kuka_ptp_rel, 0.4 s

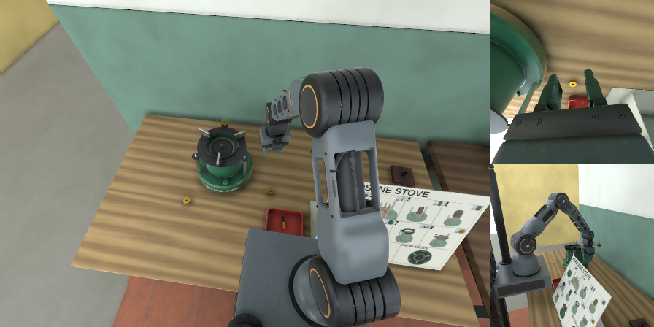R joints -19 43 101 0 37 1, 500 155 137, -1 0 -100, 31 -95 0, 40. Torso joints 587. Base. Head 9 58. Camera 7 177 820, 52 8 -85, 16 -99 0

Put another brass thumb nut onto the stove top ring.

PTP_REL {A1 -1.54, A2 0.81, A3 15.75, A4 0.33, A5 -16.75, A6 -2.60}
